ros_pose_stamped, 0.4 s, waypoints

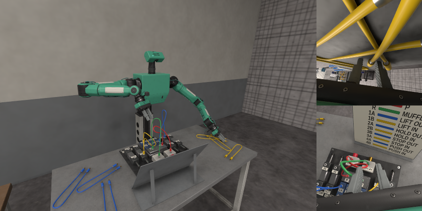R 544 -316 341, 53 23 -82, 41 -91 1, 28. L 673 401 17, 68 30 -66, -41 91 -1, 28. Base. Camera 1347 -788 706, -79 53 -29, 56 83 1
right_pose: {position: {x: 0.5441, y: -0.3157, z: 0.3405}, orientation: {x: -0.931, y: -0.204, z: -0.298, w: 0.057}}
right_gripper: {position: 0.0285}
left_pose: {position: {x: 0.6734, y: 0.4011, z: 0.0168}, orientation: {x: -0.194, y: 0.891, z: 0.082, w: 0.401}}
left_gripper: {position: 0.0277}
base: {forward: 0.0000, left: 0.0000, turn_left: 0.000}

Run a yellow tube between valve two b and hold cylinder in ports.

right_pose: {position: {x: 0.5442, y: -0.3158, z: 0.3405}, orientation: {x: -0.931, y: -0.204, z: -0.298, w: 0.057}}
left_pose: {position: {x: 0.6737, y: 0.4013, z: 0.0169}, orientation: {x: -0.194, y: 0.891, z: 0.082, w: 0.401}}
left_gripper: {position: 0.0000}
base: {forward: -0.0001, left: 0.0002, turn_left: 0.000}
